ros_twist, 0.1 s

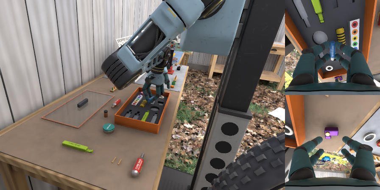R 216 -253 50, -28 -13 -95, 43 -90 0, 48, tips 19 -32 131, 19 32 131, -19 32 131, -19 -32 131. L 228 -41 56, 8 -1 -100, 98 -19 8, 10, tips 18 13 131, 19 -13 132, -19 -13 131, -19 13 131. Base. Camera 36 707 422, 28 -86 -42, -94 -34 8

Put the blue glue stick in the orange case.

right_twist: {linear: {x: 0.000, y: 0.000, z: 0.000}, angular: {x: 0.00, y: 0.00, z: 0.00}}
right_gripper: {position: 0.048}
right_thumb: {thumb_x: 0.000, thumb_y: 0.000, thumb_z: 0.000}
right_index: {index_x: 0.000, index_y: 0.000, index_z: 0.000}
right_middle: {middle_x: 0.000, middle_y: 0.000, middle_z: 0.000}
right_ring: {ring_x: 0.000, ring_y: 0.000, ring_z: 0.000}
left_twist: {linear: {x: -0.006, y: -0.051, z: -0.019}, angular: {x: 0.01, y: 0.00, z: 0.40}}
left_gripper: {position: 0.000}
left_thumb: {thumb_x: 0.000, thumb_y: 0.000, thumb_z: 0.000}
left_index: {index_x: 0.000, index_y: 0.000, index_z: 0.000}
left_middle: {middle_x: 0.000, middle_y: 0.000, middle_z: 0.000}
left_ring: {ring_x: 0.000, ring_y: 0.000, ring_z: 0.000}
cmd_vel: {linear: {x: 0.000, y: 0.000}, angular: {z: 0.00}}
